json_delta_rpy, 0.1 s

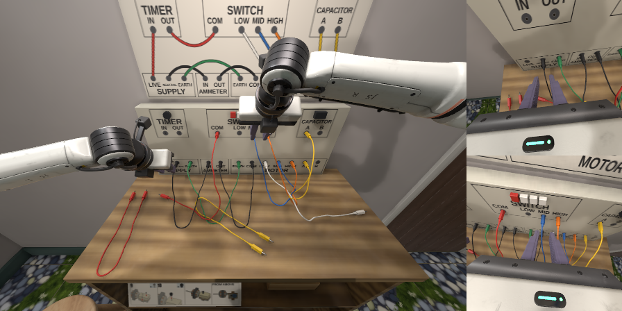R 590 -71 1098, 65 0 -76, -1 -100 0, 27. L 575 240 970, 65 2 -76, 4 -100 0, 27. Base. Head 1 35. Camera 158 2 1324, 82 1 -57, 2 -100 0

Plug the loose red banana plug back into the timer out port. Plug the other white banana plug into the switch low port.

{"right": {"position": {"x": -24.6, "y": -9.9, "z": -6.0}, "rotation": {"roll": 0.1, "pitch": 0.0, "yaw": -2.2}}, "left": {"position": {"x": -16.3, "y": 0.0, "z": -2.1}, "rotation": {"roll": 0.0, "pitch": 0.5, "yaw": 5.0}}}
